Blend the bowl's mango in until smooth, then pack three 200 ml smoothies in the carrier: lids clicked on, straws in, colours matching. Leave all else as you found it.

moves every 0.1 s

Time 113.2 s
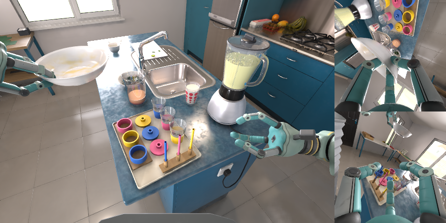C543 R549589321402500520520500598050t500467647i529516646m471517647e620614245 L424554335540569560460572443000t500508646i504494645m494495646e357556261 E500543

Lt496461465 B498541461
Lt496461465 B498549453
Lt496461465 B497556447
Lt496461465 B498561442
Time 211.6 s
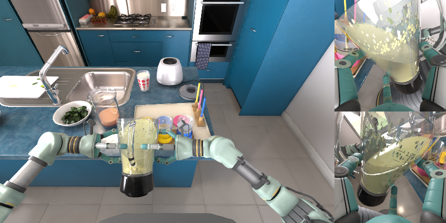C543 R486626335403519516525580555118t500426646i553544645m457539646e592626275 L460627335598518510520420444119t500576646i547453645m455460646e385617260 E500543

L513490497
hold
R489495496501499502500e487505503 L514493497502501498500e511507505
R489498496505499502500e485508499 L514496498507501498500
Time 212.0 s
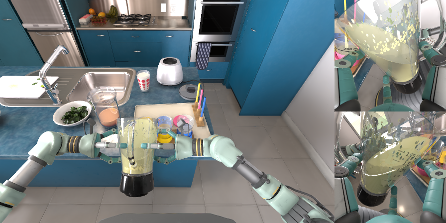C543 R486626335403520516525580555118t500426646i553544645m457539646e592626276 L459627335598518510520419445119t500575646i548452645m455460646e385617260 E500543

R489501496510499502500e483511495 L514500498512501498500
R489503497513499501500e482512495 L514501499515501498500
R489503498513499501500e482511496 L513501499514501498500
R489501498512499501500 L513499499513501498500
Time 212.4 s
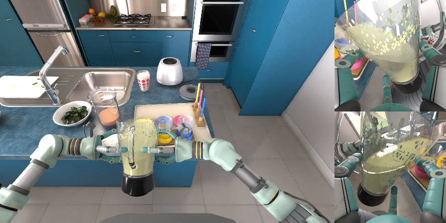C543 R486629335403518518525572565118t500426646i553544645m457539646e590629272 L460629335598517512521427435119t500575646i548452645m455460646e388620258 E500543

R489499498509499502500 L513497499509501498500
L514495499507501498500
R489495497
hold
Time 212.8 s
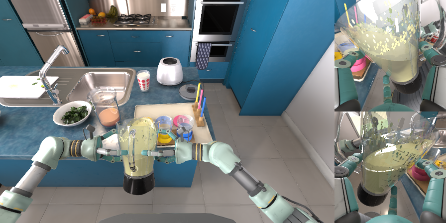C543 R486630335403516519525566571118t500426646i553544645m457539646e588631270 L460630336598516513521433429119t500575646i548452645m455460646e390622257 E500543

hold
R488493496499499501500
hold
hold
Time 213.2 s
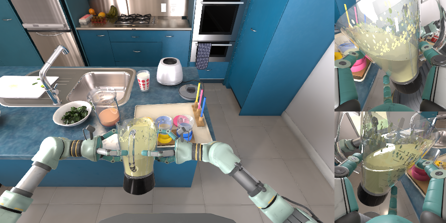C543 R486630335403516520525566571118t500426646i553544645m457538646e588631270 L460630336598516514521434428119t500575646i548452645m455460646e390622257 E500543

hold
hold
hold
hold
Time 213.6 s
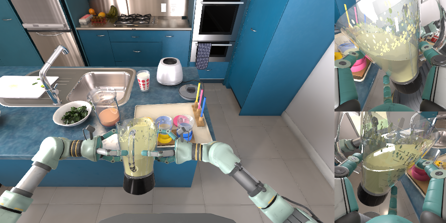C543 R486630335403516520525566571118t500426646i553544645m457538646e588631270 L460630336598516513521434428119t500575646i548452645m455460646e390622257 E500543

hold
hold
R489491496495499502500 L514489497495501498500
R489488495491499502500 L514487496491501498500
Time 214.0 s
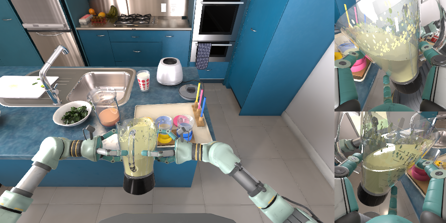C543 R486630335403516520525566571118t500426646i553544645m457538646e588631270 L460630336598516513521433428119t500575646i548452645m455460646e390622257 E500543

R488486495487499502500 L514485495488501498500
R488485495485499501500 L514484495487501498500
R488484495485499501500 L514484496486501498500
R488484495486499502500 L515483496486501498500
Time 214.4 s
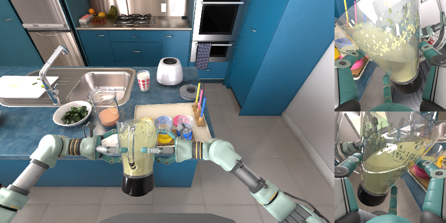C543 R485628335403518517525574562118t500426646i553544645m457539646e590628273 L459629335598517512521425437119t500575646i548452645m455460646e388620258 E500543

R488486495489499502500 L515485497
R488488496492499502500 L515487497493501498500
hold
hold
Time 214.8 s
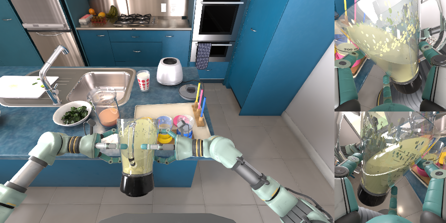C543 R486626335403519516525579556118t500426646i553545645m457539646e592626275 L460627335598518510521420444119t500575646i548452645m455460646e386617260 E500543

L515491497498501497500
R488492496497499502500
hold
hold
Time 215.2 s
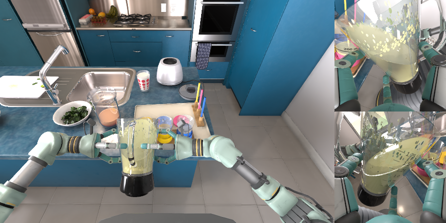C543 R486626335403520516525580555118t500426646i553545645m457539646e592626276 L460627335598518510521419445120t500575646i548452645m455459646e386617260 E500543

L515491497
L515491497499501498500
R488492496
hold
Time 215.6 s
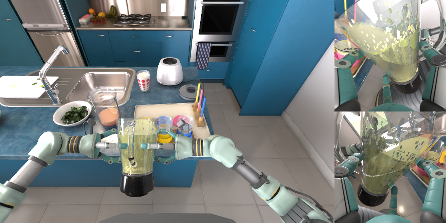C543 R486626335403520516525580555118t500426646i553545645m457539646e592626276 L460627335598518510521419445120t500575646i548452645m455459646e386617260 E500543

R488494496501499502500 L515493497502501498500
R488497496505499502500 L515496497506501498500
R488500496509499502500 L515499498510501498500
R488502497511499502500 L515500498512501497500
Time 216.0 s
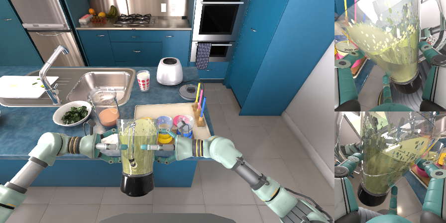C543 R486627335403519516525577559118t500426646i553545645m457539646e591627274 L460627335598518511521422441120t500575646i548452645m455459646e386618259 E500543

R487501497511499502500 L515500498512502497500
R487500497510499501500 L514499498511502498500
R487498497507499501500 L515496498508502498500
R488496497504499502500 L515495498505501498500
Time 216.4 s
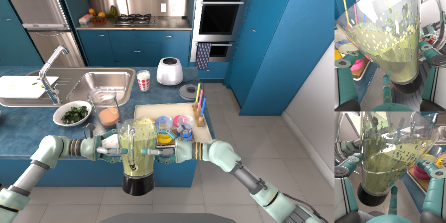C543 R485629335403517518525570567118t500426646i553545645m457539646e589629272 L460630335598517512521429433120t500575646i548452645m455460646e389621258 E500543

L515493498
hold
hold
hold
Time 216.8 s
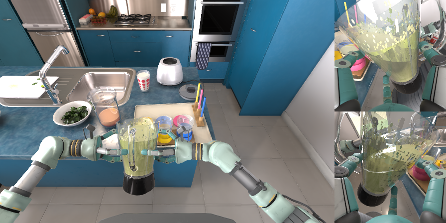C543 R486630335403516519525568569118t500426646i553545645m457539646e589630271 L460630335598516513521432430120t500575646i548452645m455460646e389621258 E500543

hold
hold
hold
hold
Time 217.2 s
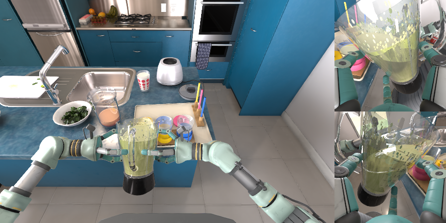C543 R486630335403516519525568569118t500426646i553545645m457539646e589630271 L460630336598516513521432430120t500575646i548452645m455460646e389621258 E500543

hold
R488491496495499501500 L515490497496501498500
R487488495491499501500 L515488496492501498500
R488486495488499501500 L515485496488501497500
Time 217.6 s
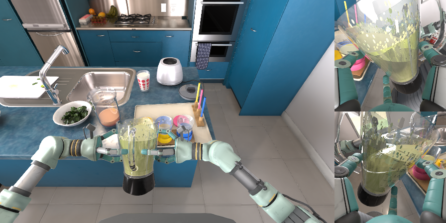C543 R486629335403517519525569568118t500426646i553545645m457539646e589629272 L460630335598517513521430432120t500575646i548452645m455460646e389621258 E500543

R488484495486499502500 L515484495487501497500
R488484495485499502500 L515483496486501498500
R488484495485499502500 L515483496486501498500
R487485496
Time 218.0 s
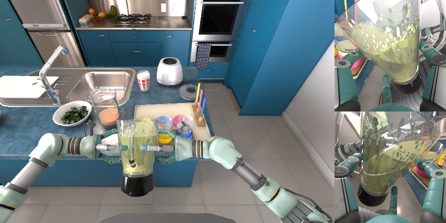C543 R486627335403519516525578558118t500426646i553545645m457539646e592627275 L460627335598518511521421442120t500575646i548452645m455459645e386618259 E500543

hold
R488493496499499502500 L515492497500501498500
R488497496504499502500 L515495497505501498500
R488500496508499502500 L515498498509501498500
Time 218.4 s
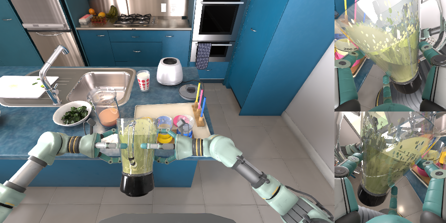C543 R486626335403520516525579556118t500426646i553545645m457539646e592626276 L460627335598518510521420444120t500575646i548452645m455459645e385617259 E500543

R488501496511499502500 L515500498512502498500e518515502
R488501497511499502500 L515500498512502498500
R488500497510499502500 L515499498511502498500
R488498497507499502500 L515497498508501498500
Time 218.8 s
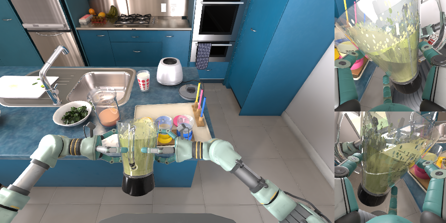C543 R486629335403517518525572565118t500426646i553545645m457539646e590628273 L460629335598517512521427434120t500575646i548452645m455459645e388620258 E500543

R487496497504499502500 L515495498506501498500
R487495497502499501500
hold
hold
